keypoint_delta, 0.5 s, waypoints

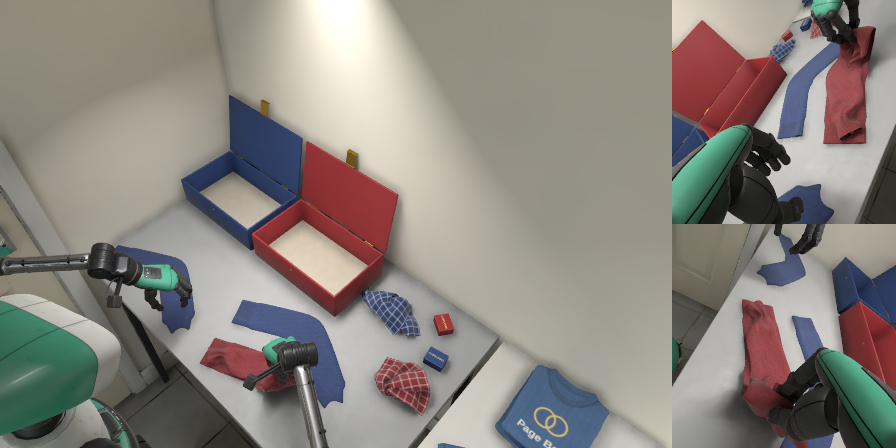R -144 1127 581, 4 100 -7, -53 8 84, 3, tips 16 34 125, 22 52 126, 4 52 125, -13 48 122, -27 49 109. L -423 1081 750, 0 100 1, -96 1 -28, 40, tips 15 -20 124, 21 -75 126, 4 -75 125, -12 -75 122, -28 -77 109. Base. Camera 1205, -1 73 69, 100 1 0

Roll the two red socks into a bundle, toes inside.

R473492525519494487521497476t503536483i497479490m501491496r500500500l500500500 L500500500504500501496500498t500500500m500500500r500500500l500500500
